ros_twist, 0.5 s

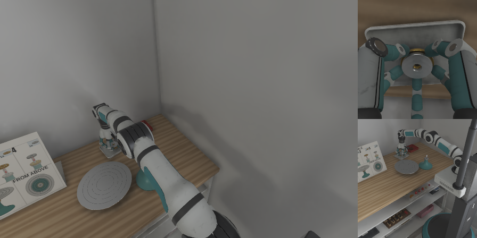R 799 47 30, 0 0 -100, 75 66 0, 48, tips 0 -33 146, 31 -10 145, 19 25 146, -19 25 146, -30 -10 145. Base. Camera 14 137 799, 62 -46 -64, -59 -81 0

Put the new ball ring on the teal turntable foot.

twist: {linear: {x: -0.050, y: -0.014, z: 0.135}, angular: {x: 0.00, y: 0.00, z: 0.00}}
gripper: {position: 0.033}
thumb: {thumb_x: 0.000, thumb_y: 0.000, thumb_z: 0.000}
index: {index_x: 0.000, index_y: 0.000, index_z: 0.000}
middle: {middle_x: 0.000, middle_y: 0.000, middle_z: 0.000}
ring: {ring_x: 0.000, ring_y: 0.000, ring_z: 0.000}
little: {little_x: 0.000, little_y: 0.000, little_z: 0.000}
cmd_vel: {linear: {x: 0.000, y: 0.000}, angular: {z: 0.000}}
